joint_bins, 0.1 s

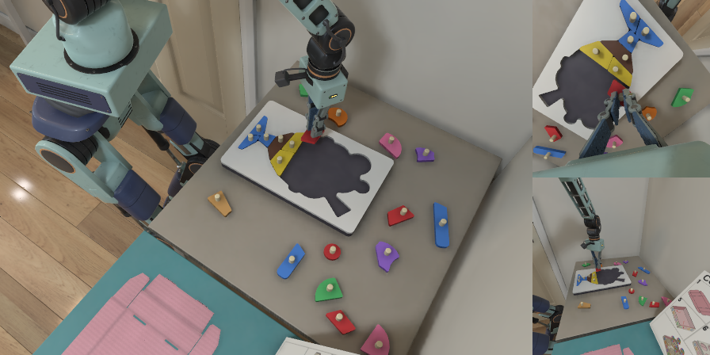R joints 20 46 36 112 -45 36 4, 474 72 825, 0 0 -100, -66 75 0, 10. Torso joints 369. Base. Camera 563 -558 1634, -16 49 -86, 95 31 0

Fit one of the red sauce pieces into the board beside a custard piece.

127 130 126 127 127 126 129 1 128 128 128 128
